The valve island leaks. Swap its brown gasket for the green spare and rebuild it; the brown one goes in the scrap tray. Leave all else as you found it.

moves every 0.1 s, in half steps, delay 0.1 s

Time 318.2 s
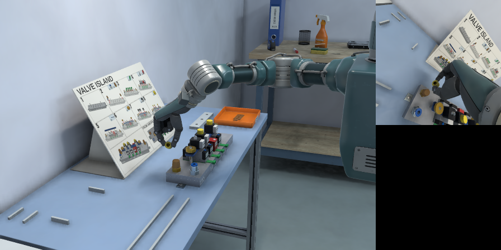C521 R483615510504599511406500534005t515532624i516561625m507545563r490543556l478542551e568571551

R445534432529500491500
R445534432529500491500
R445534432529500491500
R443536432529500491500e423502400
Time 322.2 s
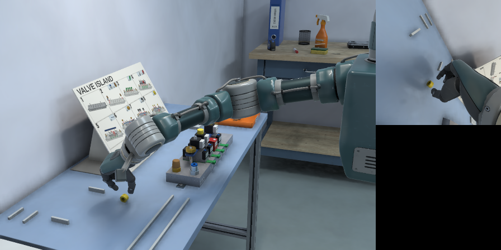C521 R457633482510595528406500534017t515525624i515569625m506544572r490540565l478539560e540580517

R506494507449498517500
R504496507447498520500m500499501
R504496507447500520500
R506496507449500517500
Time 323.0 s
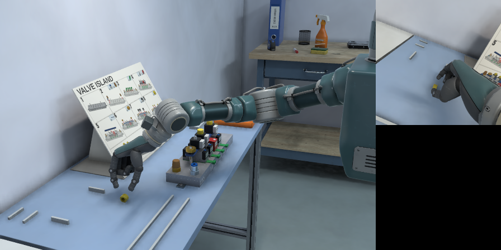C521 R458632483483586453406500534016t515525624i515569625m506543574r490540566l478539560e563596538

R503500505458500515500
R502500501470500510500
R502500500481500507500
R501500498491500504500
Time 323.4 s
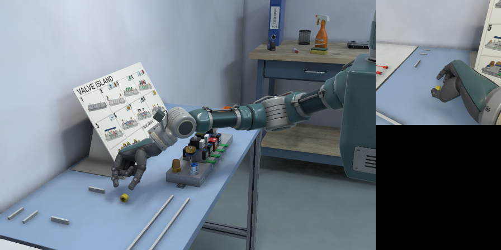C521 R458631483477573435406500534016t515525624i515569625m506543574r490540566l478539560e569601539

hold
hold
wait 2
R502512501
R503526505
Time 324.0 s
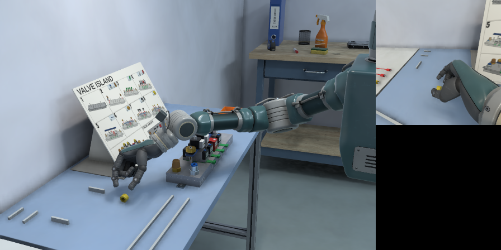C521 R458631483476571433406500534016t515525624i515569625m506543574r490540566l478539560e570602539

R503536505
R502534501t500502500i500497500
R501526498t500501500i500498500
R500514498t501506499i501494499m500500499r500500499l501500499
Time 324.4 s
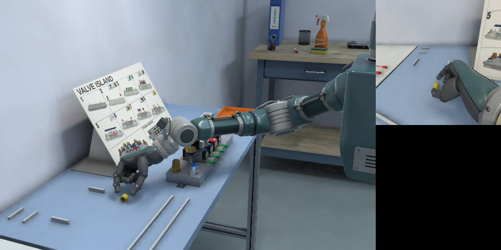C521 R459639485476571433406500534014t515526624i515568625m506543574r490540566l478539560e571605538

R501506498t500503500i500497500m500500501r500500501l501500500
Ri500497500m500501500r500501500
Rt499499501i499500501m500500501r500500501
Rt500503500i500496500
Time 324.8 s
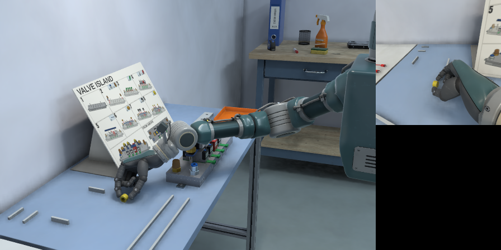C521 R459640485476571434406500534010t515529624i515565625m506544574r490540566l479539560e571605538

Rt500504500i501495500
Rt500505500i501494500
Rt500499500i500498500
Rt500503499i500495498m500500499r500500499l500500499
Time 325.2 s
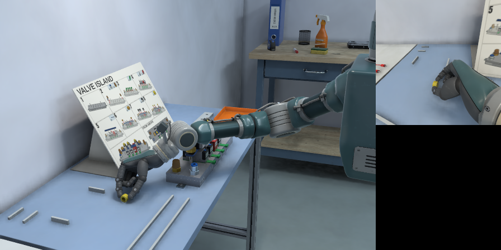C521 R459640485476571434406500534006t515531625i516561626m506543574r490540566l479539560e571605538

Rt501506498i501494497m500500497r500500497l500500497
Rt501508498i501494498
Rt501508498m500500497r500500497l501500497
Rm500500497r500500497l501500498
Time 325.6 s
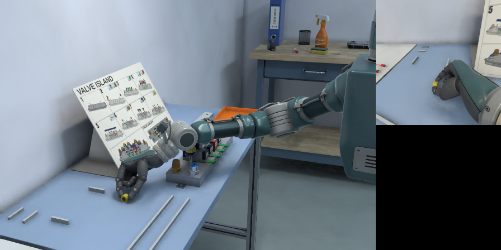C521 R459640485476571434406500534005t515531624i516560625m506543571r490540563l479539557e571605538

Ri501493498m500500497l500500498
Rm500500497r500500497l500500498
Rm500500497l500500498
R501498498t501508498m500500497r500501498l501501498
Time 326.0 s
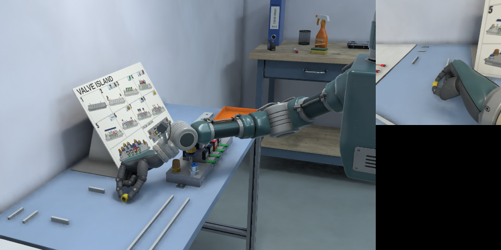C521 R459640485476571434406500534005t515532624i516559625m506544567r490540559l479539554e571605538

R501486496i501493498m500500497r500501498
R501474496504500499500m500500497l500501498
R499474494519500493500t501509498i501492498m500501498r500501498
R498484492534500487500m500501498
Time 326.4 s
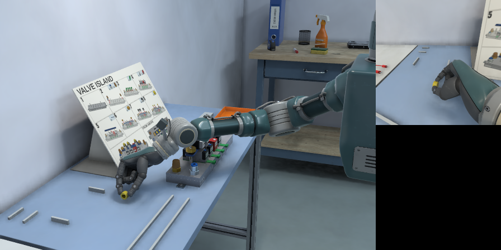C521 R459636485477574437406500534004t515532624i516560625m507544564r490541558l479541552e569603539

R497490488545500484500i501491497r499501499l500501499e454460491
R497494488549500483500r499501499e447454485
R498492490553500482500t501510497i502490497
R499494490553500480500t501511497r500502499
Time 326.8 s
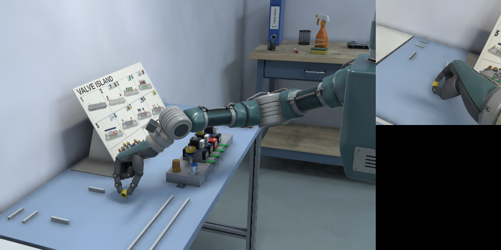C521 R458635484488593466406500534005t515532624i516559625m507545563r490542556l478542551e559594535

R499494488553500480500
R497496488553500482500
R497496488553500482500
R497498488553502480500
